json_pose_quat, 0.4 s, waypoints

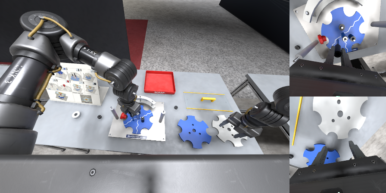R 283 -468 95, 0 1 -100, -77 -63 -1, 69. L 367 75 137, 1 0 -100, -57 -82 0, 20. Base. Head 0 54. Camera 122 -1 640, 58 0 -81, 0 -100 0
{"right": {"position": [0.283, -0.468, 0.095], "rotation": [0.004, -0.904, 0.427, -0.001], "gripper": 0.069}, "left": {"position": [0.367, 0.075, 0.137], "rotation": [0.000, 0.954, -0.300, 0.003], "gripper": 0.020}, "base": [0.000, 0.000, 0.000], "head": [-0.001, 0.948]}

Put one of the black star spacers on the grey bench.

{"right": {"position": [0.335, -0.402, 0.153], "rotation": [0.003, -0.946, 0.324, -0.001]}, "left": {"position": [0.384, 0.122, 0.199], "rotation": [0.000, 0.955, -0.298, 0.000], "gripper": 0.000}}
